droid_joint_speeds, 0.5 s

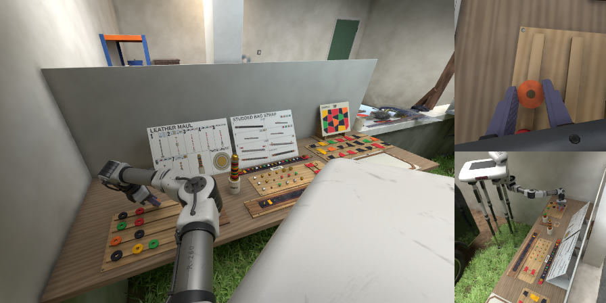R joints 55 96 -101 73 -106 95 119, 807 -304 835, -9 -46 -88, -98 18 0, 31. Torso joints 575. Base. Head -51 30. Camera 227 -70 1391, 55 -67 -50, -77 -63 0

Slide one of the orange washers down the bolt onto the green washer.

[0.50, 0.22, 0.22, 0.53, 0.13, 0.15, -0.03, 0.77, -0.001, 0.000, 0.000, 0.000, 0.00, 0.00]
